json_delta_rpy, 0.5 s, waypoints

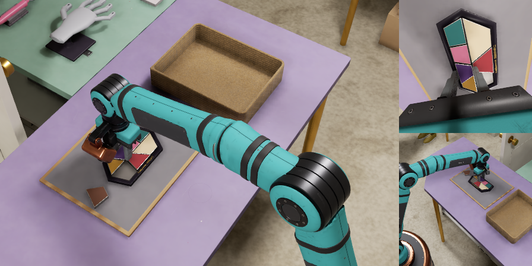R 827 113 37, 0 0 -100, -97 -26 0, 34. Camera 0 584 1301, 46 -42 -79, -66 -75 1

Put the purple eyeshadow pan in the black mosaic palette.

{"arm": {"position": {"x": 0.1, "y": -0.6, "z": 2.2}, "rotation": {"roll": 0.0, "pitch": 0.0, "yaw": 0.1}, "grip": 0.45}}
